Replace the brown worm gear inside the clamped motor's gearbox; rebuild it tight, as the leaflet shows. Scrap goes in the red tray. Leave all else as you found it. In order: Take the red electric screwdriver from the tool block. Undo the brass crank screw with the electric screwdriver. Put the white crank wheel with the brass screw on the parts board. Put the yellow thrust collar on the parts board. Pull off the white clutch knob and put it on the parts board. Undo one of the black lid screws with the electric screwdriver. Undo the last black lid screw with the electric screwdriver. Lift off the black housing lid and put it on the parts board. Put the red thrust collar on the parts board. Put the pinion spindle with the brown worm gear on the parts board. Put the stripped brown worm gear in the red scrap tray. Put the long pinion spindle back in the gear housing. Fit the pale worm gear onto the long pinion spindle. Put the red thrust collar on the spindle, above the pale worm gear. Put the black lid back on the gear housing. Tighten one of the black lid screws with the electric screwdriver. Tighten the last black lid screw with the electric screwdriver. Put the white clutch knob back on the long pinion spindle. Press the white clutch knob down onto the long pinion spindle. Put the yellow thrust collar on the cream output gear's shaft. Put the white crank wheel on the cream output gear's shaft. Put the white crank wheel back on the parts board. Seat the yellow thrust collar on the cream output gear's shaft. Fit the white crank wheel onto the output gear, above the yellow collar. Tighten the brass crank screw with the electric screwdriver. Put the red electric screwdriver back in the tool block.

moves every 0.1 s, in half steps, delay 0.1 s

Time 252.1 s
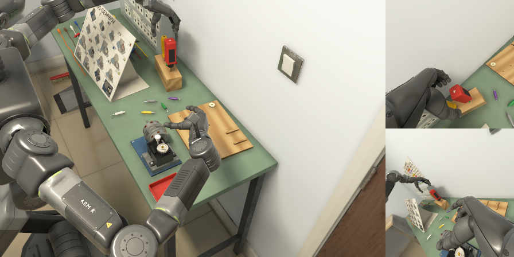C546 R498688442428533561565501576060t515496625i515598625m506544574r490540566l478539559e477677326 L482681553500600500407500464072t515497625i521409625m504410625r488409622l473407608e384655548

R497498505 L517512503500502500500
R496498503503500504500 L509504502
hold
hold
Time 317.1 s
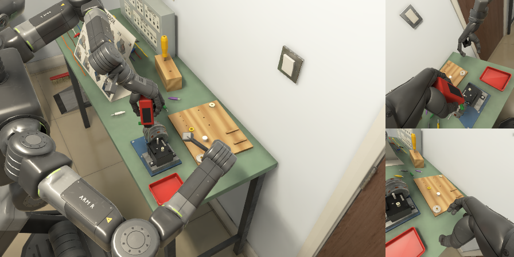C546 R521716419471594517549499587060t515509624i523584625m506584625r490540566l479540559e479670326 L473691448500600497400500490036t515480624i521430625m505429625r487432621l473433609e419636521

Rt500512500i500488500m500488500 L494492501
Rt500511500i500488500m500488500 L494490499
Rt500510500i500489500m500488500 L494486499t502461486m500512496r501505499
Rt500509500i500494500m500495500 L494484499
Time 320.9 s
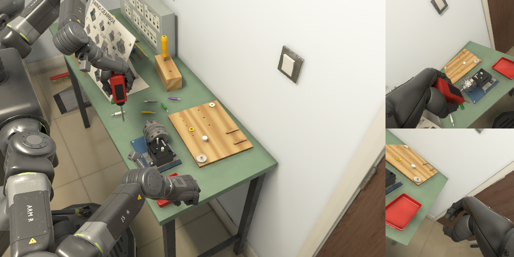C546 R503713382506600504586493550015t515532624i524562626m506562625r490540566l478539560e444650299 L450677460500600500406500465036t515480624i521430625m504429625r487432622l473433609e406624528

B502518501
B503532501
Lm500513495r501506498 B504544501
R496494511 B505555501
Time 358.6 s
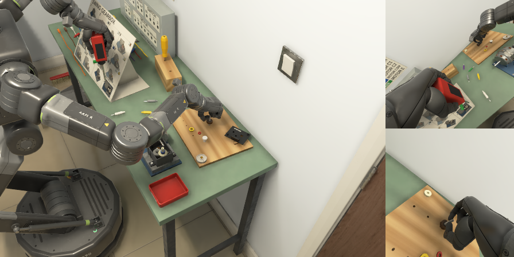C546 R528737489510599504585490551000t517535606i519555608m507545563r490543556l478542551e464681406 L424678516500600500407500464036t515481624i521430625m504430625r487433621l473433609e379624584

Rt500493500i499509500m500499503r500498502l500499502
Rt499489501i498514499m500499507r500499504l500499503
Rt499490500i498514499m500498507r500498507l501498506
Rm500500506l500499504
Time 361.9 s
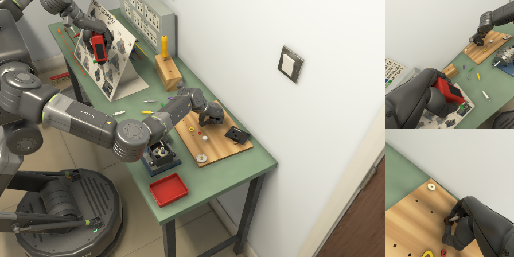C546 R528743488500600500586500551011t517527606i518563608m507543574r490540566l478539559e465682410 L424678516500600500407500464036t515481624i521430625m504430625r487433621l473433609e379624584

Rt501505499i501495498m500500497r500500497
Rm500500497r500500497l501500498
Ri501494498m500500497r500500497l501500498
Rm500500497l500500498
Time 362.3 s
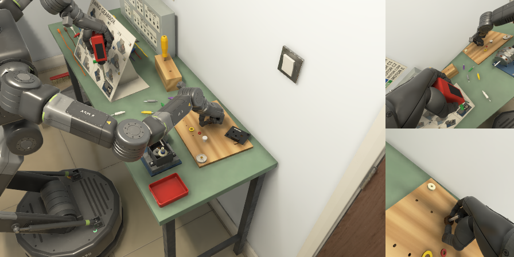C546 R528743488500600500586500551009t518529606i518563607m507543570r490540563l479540557e465682410 L424678516500600500407500464036t515481624i521430625m504430625r487433621l473433609e379624584

Rm500500497r500500497l500500498
Rt500504498m500500497l500500498
R498490500m500500497r500501497l500501498
R498482500i501493498m500500497l500501498
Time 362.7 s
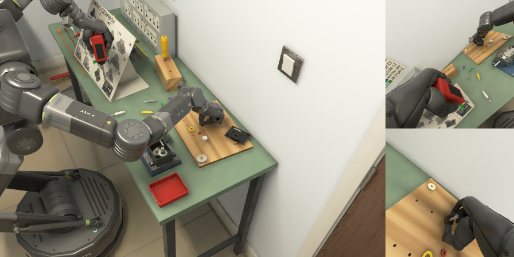C546 R528743488500600500586500551009t518529606i518563608m507543566r490540559l479540554e465682410 L424678516500600500407500464036t515481624i521430625m504430625r487433621l473433609e379624584

R498476500i501493497m500501498r500501498l500501498
R496476501r500501498
R498476500t499504498m500501499l500501499
R498474500r500501499
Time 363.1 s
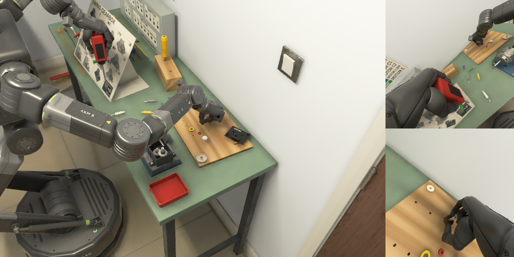C546 R528740488500600500586500551009t518530606i518563608m507544563r490541557l478541552e465681409 L424678516500600500407500464036t515481624i521430625m504430625r487433621l473433609e379624584

R498474500r500502499 Lt503461486m501512496r500505499
R496476501
R498476500
R498476500e504484497
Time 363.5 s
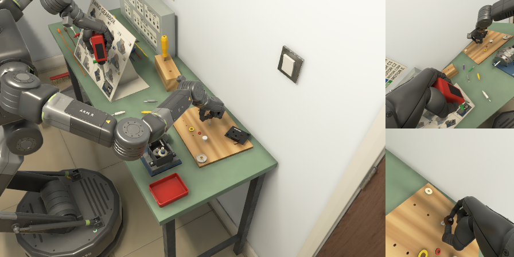C546 R528736488500600500586500551009t518530607i518563608m507545563r490543556l478542551e465679409 L424678516500600500407500464036t515481624i521430625m504429625r487433621l473433609e379624584

R498470500
R496466501
R492454489500504500500
R485448474500508500500
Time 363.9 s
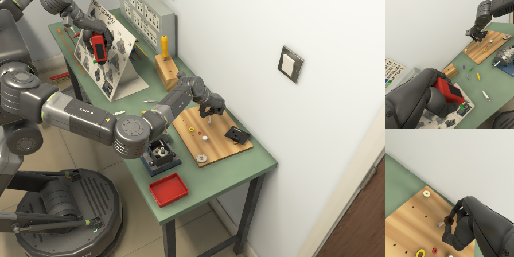C546 R528731488500600500586500551009t518530607i518563608m507545563r490543556l478542551e466676408 L424678516500600500407500464036t515481624i521430625m505429625r487433621l473433609e379624584

R472444446500514500500
R459450424500518500500
R452466405500520500500
R448484398500518500500
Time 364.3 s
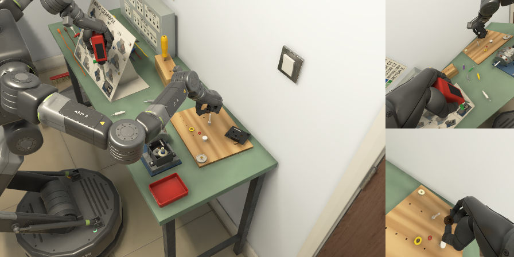C546 R523721479500600500590500544009t518530607i518563608m507545563r490543556l478542551e463672398 L424678516500600500407500464036t515481624i521430625m505429625r487433621l473433609e379624584

R445494394500518502500
R445498394500518502500
R447498394498516500500
R447498394498516500500
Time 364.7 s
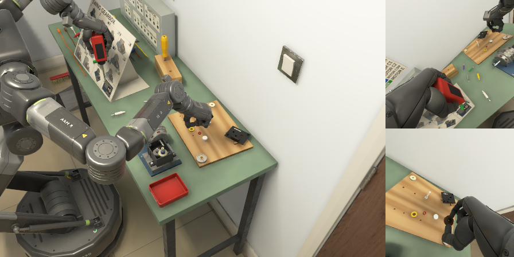C546 R514719458500600500595499532009t518530607i518563608m507545563r490543556l478542551e453668380 L424678516500600500407500464036t515481624i521430625m505429625r487433621l473433609e379624584

R445498394500516502500
R445498394500516502500
R445498394500516502500
R445498394498518500500
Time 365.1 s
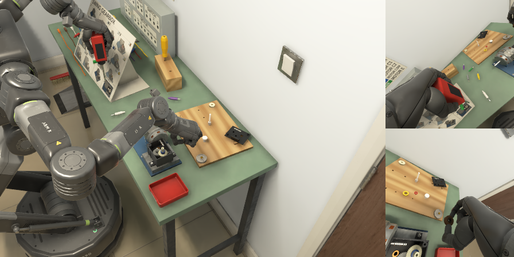C546 R504719437500600500598499521009t518530607i518563608m507545563r490543556l478542551e438660365 L424678516500600500407500464036t515481624i521430625m505429625r487433621l473433609e379625584

R448506396500518500500e410450454
R451518399500518500500
R464550425500516502500
R475582456498514502500
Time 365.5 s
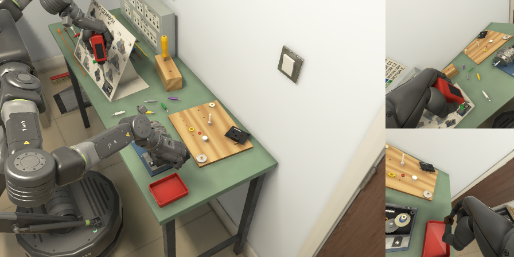C546 R494721416501600500600499509009t518530607i518563608m507545563r490543556l478542551e421650355 L424678516500600500407500464036t515481624i521430625m505429625r487433621l473433609e379625584

R490600481498510500500
R497596494500506500500
R500578500
R498560502500502500500
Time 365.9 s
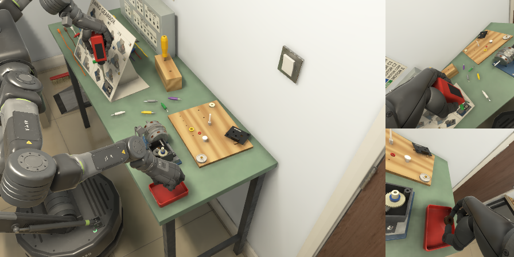C546 R491738410500600500600500502009t518530607i518563608m507545563r490543556l478542551e423651355 L424678516500600500407500464036t515481624i521430625m505429625r487433621l473433609e379625584

R498538502
R498522502
hold
R500500502
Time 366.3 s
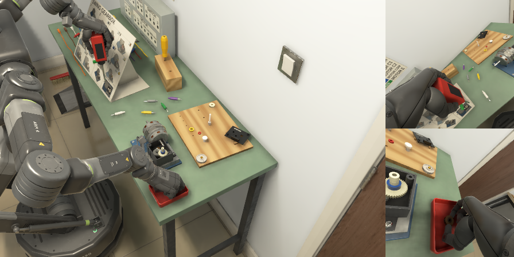C546 R490748410500600500600500501009t518530607i518563608m507545563r490543556l478542551e427654357 L424678516500600500407500464036t515481624i521430625m505429625r487433621l473433609e379624584

R500498502
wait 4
R500498502
hold
hold
hold
Rt500503498i501496498
Rt500501500i500499500
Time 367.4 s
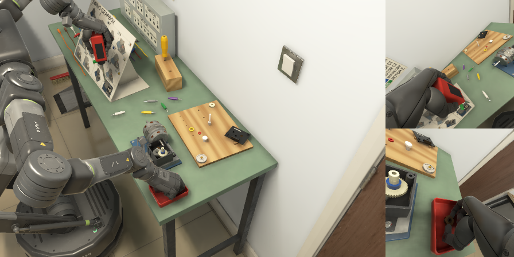C546 R491748410500600500600500501009t518530607i518563608m507545563r490543556l478542551e427655358 L424678516500600500407500464036t515481624i521430625m505429625r487433621l473433609e379624584

Rt500499500i500501500
Rt500498500i500501500
Rt500497500i500502499
Rt500497500i500502499
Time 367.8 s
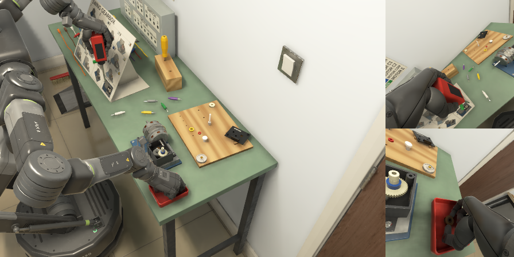C546 R491748410500600500600500501012t518528607i518565608m507545563r490543556l478542551e427655358 L424678516500600500407500464036t515481624i521430625m505429625r487433621l473433609e379624584

Rt499496500i499503500
Rt499498500i499503500m500499503r500498502l500499502
Rm500499507r500499504l501498503
Ri500501500m500499509r500497505l501498505 Lr501506498
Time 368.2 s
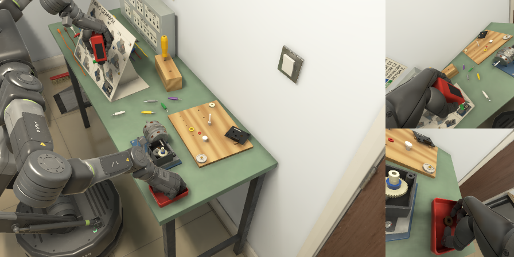C546 R491748410500600500600500501017t517524607i517568608m507544564r490542557l478541552e427655358 L424678516500600500407500464036t515481624i521430625m505429625r487433621l473433609e379624584

Rr500499506l500499503
Rm500500505l500500502
R498492502r500500504l500500502
R498484502
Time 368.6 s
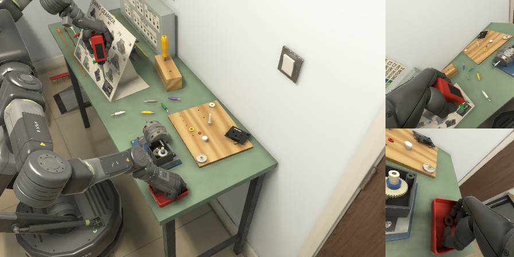C546 R491748410500600500600500501017t517525607i517569608m507543573r490540563l478540556e427655358 L424678516500600500407500464036t515481624i521430625m505430625r487433621l473433609e379624584

R500468502r500500502
R498450500r500500502l500500502
R498430502500496500500
R499412504500492498500
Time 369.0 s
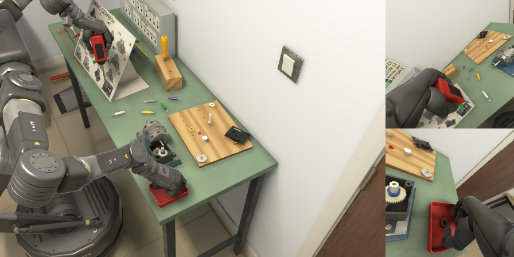C546 R491741410500600500600500501017t517525607i517569608m507543574r490540566l478539558e425653356 L424678516500600500407500464036t515481624i521430625m505430625r487433621l473433609e379625584

R507402517500488498500l501500501e467484488
R518410539500484498500
R531430567502482498500
R541462590502482498500
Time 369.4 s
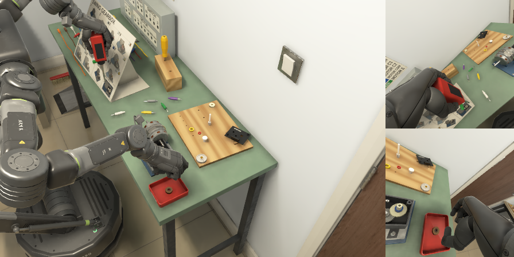C546 R493724415502600500599498510017t517525607i517569608m507543574r490540566l479539559e419649354 L424678516500600501407500464036t515481624i521430625m505430625r487433621l473433609e379624584

R548484601500482498500
R551496606500484498500
R549498607500484498500
R547498607502484498500
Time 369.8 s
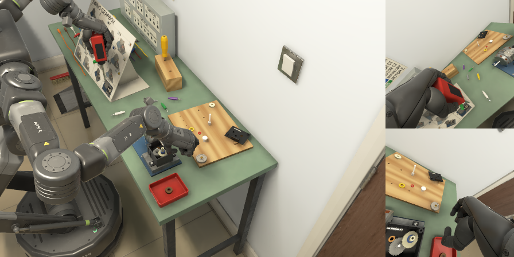C546 R502721434503600501598497522017t517525607i517569608m507543574r490540566l479539559e433657361 L424678516500600501407500464036t515481624i521430625m505430625r487433621l473433609e379624584

R547498607502484498500
R548496605501484496500
R548498605499484496500e565530575
R548498603499484496500
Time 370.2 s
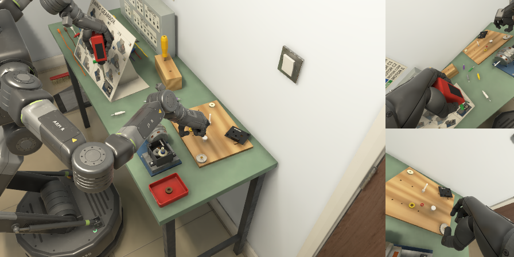C546 R512721455504600502594496532017t517525607i517569608m507543574r490540566l479539559e449667374 L424678516500600501407500464036t515481624i521430625m505430625r487433621l473433609e379624584

R548498605502484498500
R546498605502484498500
R543504600501484496500
R539514588501484496500
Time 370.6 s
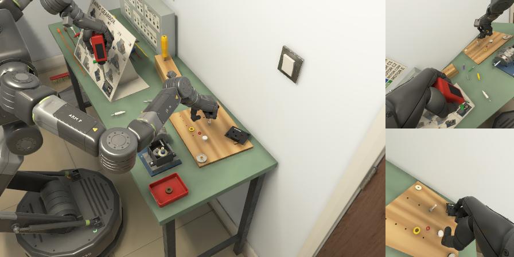C546 R522721476504600502590495543017t517525607i517569608m507543574r490540566l479539559e460672392 L424678516500600500407500464036t515481624i521430625m505430625r487433621l473433609e379624584

R531530569501486496500
R520538543501490496500
R508540523502494498500e504514524
R501528508
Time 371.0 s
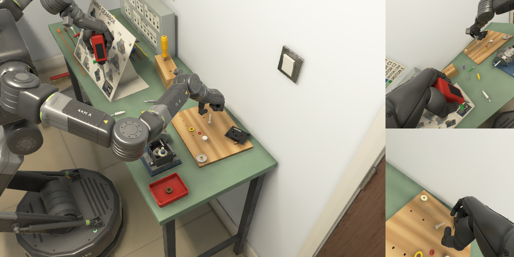C546 R528727489506600503586494551017t517525607i517569608m507543574r490540566l479539559e465676405 L424678516500600500407500464036t515481624i521430625m505430625r487433621l473433609e379624584

R498516502
R498506498500500498500
hold
hold
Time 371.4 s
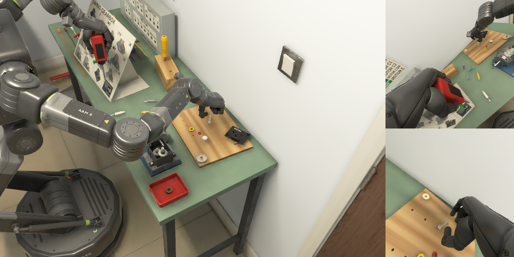C546 R528731489506600503586493551017t517525607i517569608m507543574r490540566l479539559e465677406 L424678516500600500407500464036t515481624i521430625m505430625r487433621l473433609e379624583

hold
hold
R496496499
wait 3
R496506501t501505500i501495500
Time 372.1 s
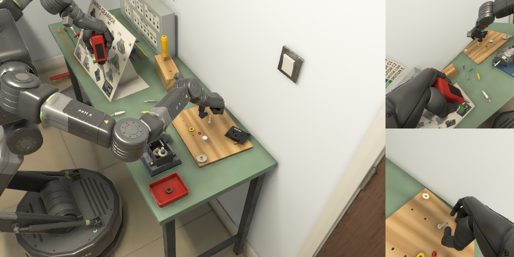C546 R528731489506600503586493551017t517525607i517569608m507543574r490540566l479539559e465677406 L424678516500600500407500464036t515481624i521430625m505430625r487433621l473433609e379624584

R496516501
R498522500i501495500
R500522500t500503500
R498516500
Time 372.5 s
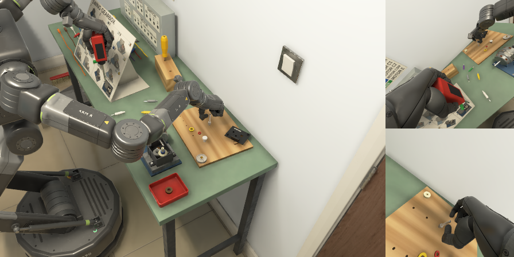C546 R528734489506600503586493551009t518529607i518564608m507543574r490540566l479539559e465678406 L424678516500600500407500464036t515481624i521430625m505430625r487433621l473433609e379624584

R498512500
Rt500500499i500497499r500500499
Ri499500500
Rt500500499i500498499
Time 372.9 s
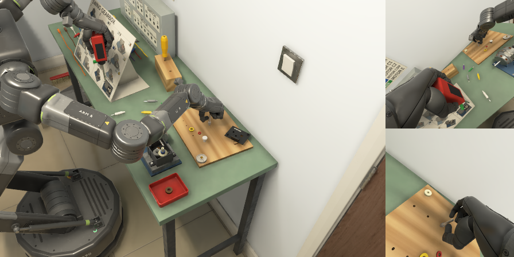C546 R528737489506600503586493551007t517531606i518562608m507543574r490540566l479539559e464680407 L424678516500600500407500464036t515481624i521430625m505430625r487433621l473433609e379624584

Ri500501500
Rt500501500
Rt500504501i500496501
hold
Rt500504500i500495500 Lt502461486m500513495r502505498
Rt500503500i501495500
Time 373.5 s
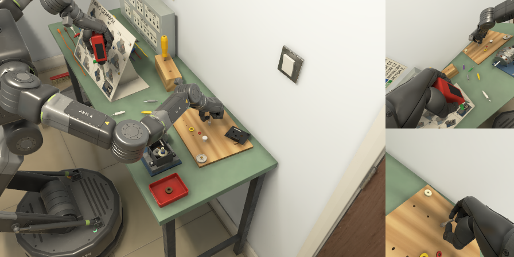C546 R528737489506600503586493551002t517534607i518559608m507543574r490540566l479539559e464680407 L424678516500600500407500464036t515481624i521430625m505430625r487433621l473433609e379624584

Ri501495500
Rt500502500i501495500
Rt500498499i500499499
Rt500501498i500497498
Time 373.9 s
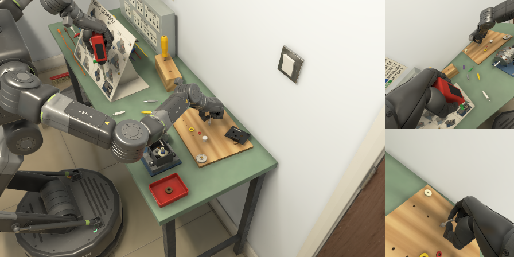C546 R528737489506600503586493551000t517536607i519554609m507543574r490540566l479539559e464680407 L424678516500600500407500464036t515481624i521430625m504430625r488432621l473433609e379624584

Rt501504496i501495496m500500497r500500497l500500497
Rt501507496i501494496
Rt501506497m500500497
Rt501507497i501494497m500500497r500500497l501500498
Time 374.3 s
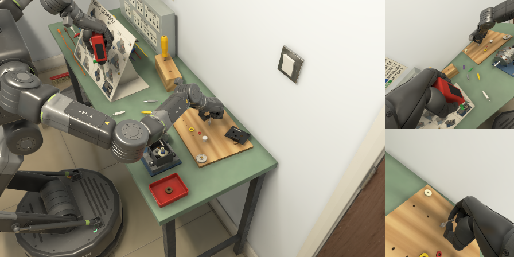C546 R528737489506600503586493551000t518536605i519553607m507543571r490540563l479540557e464680407 L424678516500600500407500464036t515481624i521430625m504430625r488432621l473433609e379624584

Rm500500497l501501498
Rm500500497r500500497l501501498
Rm500500497r500500497l500500498
R496496501
R496492501i501493497m500500497r499501497l500500498
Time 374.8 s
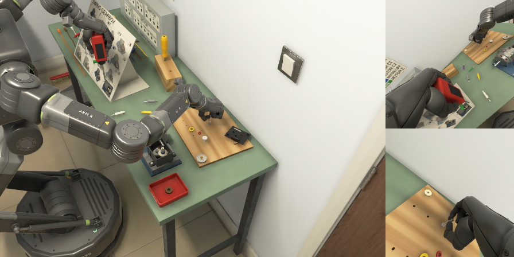C546 R528737489506600503586493551000t518537605i519553607m507544567r491540560l479540554e464680407 L424678516500600500407500464036t515481624i521430625m504430625r488432621l473433609e379624584

R496486501
R498480500
R498480500t501507497m500501498r500501499l500501499 Lr500505499
R496476499
